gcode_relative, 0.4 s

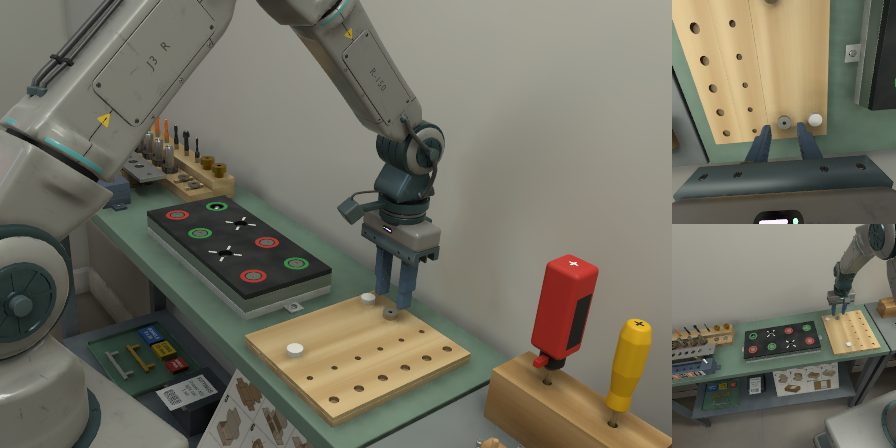R 586 -70 57, 0 0 -100, 24 97 0, 36. Base. Camera -146 -526 552, 72 56 -42, 64 -77 6

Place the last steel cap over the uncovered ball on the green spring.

G91 G1 X0.1 Y0.5 Z-2.6
